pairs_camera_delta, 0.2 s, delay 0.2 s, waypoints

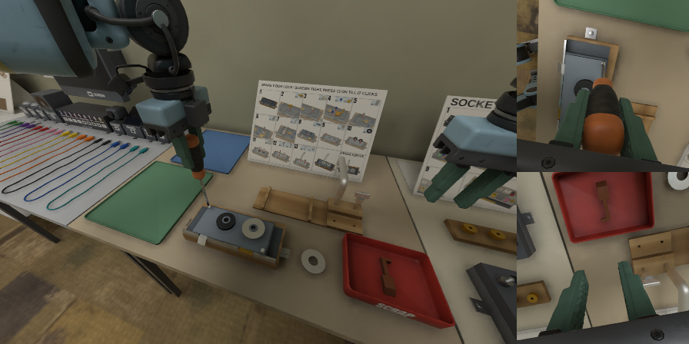R 308 39 278, 0 76 65, -96 -19 22, 32. L -131 -31 349, 0 76 65, 35 -61 71, 29. Base. Camera 419, 0 -76 -65

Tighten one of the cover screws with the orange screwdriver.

R: position x=+0 y=+0 z=+0 | L: position x=-1 y=+0 z=+0 rotation rx=+0.0 ry=-20.6 rz=-18.2 grip=-29 | base forward=+0 left=-1 turn_left=+0.0
